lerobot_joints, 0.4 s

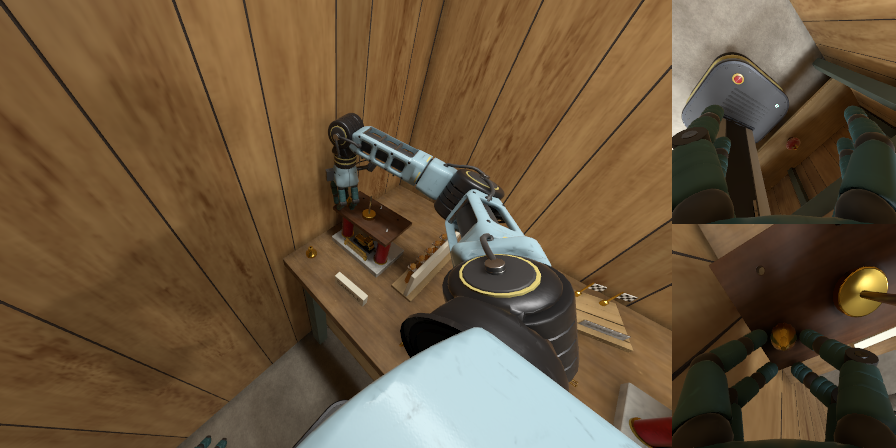R joints 57 64 -46 85 -105 101 38, 495 -431 932, 0 0 -100, -91 41 0, 30, tips 19 -24 130, 19 23 131, -19 15 128, -19 -14 128. L joints -42 12 0 132 -150 81 -40, 240 171 709, 11 -37 -92, 67 -65 34, 112, tips 19 66 131, 19 -66 131, -19 -66 131, -19 66 131. Torso joints 671. Base. Head -42 45. Camera 113 -56 1374, 53 -47 -71, -67 -74 0
{"right_j1.pos": 56.5, "right_j2.pos": 64.1, "right_j3.pos": -45.8, "right_j4.pos": 84.8, "right_j5.pos": -105.4, "right_j6.pos": 101.5, "right_j7.pos": 38.0, "right_grip.pos": 27, "right_thumb_x.pos": 18.8, "right_thumb_y.pos": -23.5, "right_thumb_z.pos": 130.3, "right_index_x.pos": 18.6, "right_index_y.pos": 22.8, "right_index_z.pos": 130.9, "right_middle_x.pos": -18.6, "right_middle_y.pos": 14.8, "right_middle_z.pos": 128.4, "right_ring_x.pos": -18.6, "right_ring_y.pos": -14.3, "right_ring_z.pos": 128.5, "left_j1.pos": -41.7, "left_j2.pos": 11.7, "left_j3.pos": 0.0, "left_j4.pos": 132.5, "left_j5.pos": -150.2, "left_j6.pos": 80.9, "left_j7.pos": -39.9, "left_grip.pos": 100, "left_thumb_x.pos": 18.6, "left_thumb_y.pos": 66.1, "left_thumb_z.pos": 131.1, "left_index_x.pos": 18.6, "left_index_y.pos": -66.1, "left_index_z.pos": 131.0, "left_middle_x.pos": -18.6, "left_middle_y.pos": -66.1, "left_middle_z.pos": 131.0, "left_ring_x.pos": -18.6, "left_ring_y.pos": 66.1, "left_ring_z.pos": 131.0, "t1.pos": 670.8, "forward.pos": 0.0, "left.pos": 0.0, "turn_left.pos": 0.0, "pan.pos": -41.9, "tilt.pos": 44.9}

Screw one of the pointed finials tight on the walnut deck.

{"right_j1.pos": 55.8, "right_j2.pos": 68.5, "right_j3.pos": -47.5, "right_j4.pos": 89.4, "right_j5.pos": -102.1, "right_j6.pos": 99.8, "right_j7.pos": -13.2, "right_grip.pos": 27, "right_thumb_x.pos": 18.8, "right_thumb_y.pos": -23.8, "right_thumb_z.pos": 131.3, "right_index_x.pos": 18.6, "right_index_y.pos": 22.9, "right_index_z.pos": 130.8, "right_middle_x.pos": -18.6, "right_middle_y.pos": 23.0, "right_middle_z.pos": 130.2, "right_ring_x.pos": -18.6, "right_ring_y.pos": -23.1, "right_ring_z.pos": 131.1, "left_j1.pos": -41.7, "left_j2.pos": 11.7, "left_j3.pos": 0.0, "left_j4.pos": 132.5, "left_j5.pos": -150.2, "left_j6.pos": 80.9, "left_j7.pos": -39.9, "left_grip.pos": 100, "left_thumb_x.pos": 18.6, "left_thumb_y.pos": 66.1, "left_thumb_z.pos": 131.0, "left_index_x.pos": 18.6, "left_index_y.pos": -66.1, "left_index_z.pos": 131.0, "left_middle_x.pos": -18.6, "left_middle_y.pos": -66.1, "left_middle_z.pos": 131.0, "left_ring_x.pos": -18.6, "left_ring_y.pos": 66.1, "left_ring_z.pos": 131.0, "t1.pos": 670.7, "forward.pos": 0.0, "left.pos": 0.0, "turn_left.pos": 0.0, "pan.pos": -41.9, "tilt.pos": 44.9}
